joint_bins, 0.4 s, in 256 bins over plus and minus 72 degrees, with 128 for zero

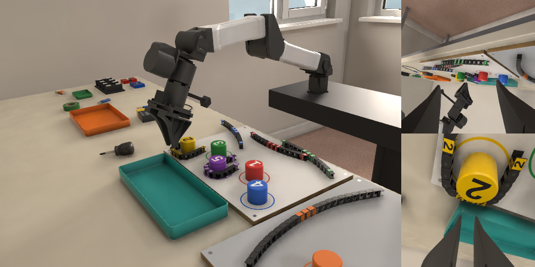R joints 6 70 23 57 89 -11, 655 -238 45, 48 8 -87, -28 96 -7, 18. L joints 22 -40 158 11 69 2, 265 148 107, 53 -61 -59, 60 76 -25, 75. Camera 982 477 392, -46 -80 -39, -85 52 -6

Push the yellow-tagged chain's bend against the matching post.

126 128 128 125 131 150 60 128 128 128 128 128 128 255
